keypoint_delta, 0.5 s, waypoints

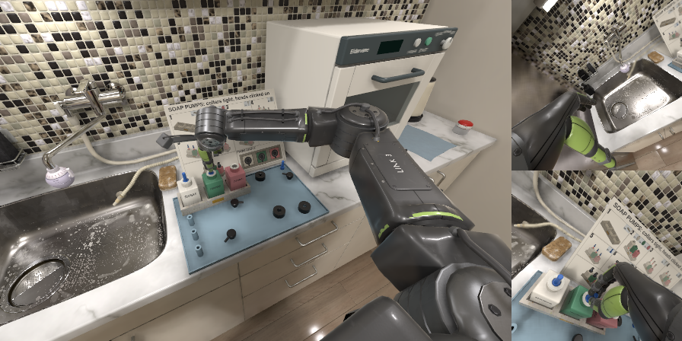R -142 404 482, 0 100 3, -34 -2 94, 1, tips 15 37 124, 24 52 125, 6 54 125, -10 43 56, -22 42 51. L -532 133 19, 0 100 0, 47 0 -88, 96, tips 15 12 123, 21 -106 124, 4 -106 125, -13 -107 122, -28 -104 102. Base. Head -28 41. Camera 1401, 0 66 75, 100 0 0

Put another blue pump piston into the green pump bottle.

R500500500502499493497499507t500495500i500504500m500504500r500500500l501500501 L500500500501500501501500501 B500500500
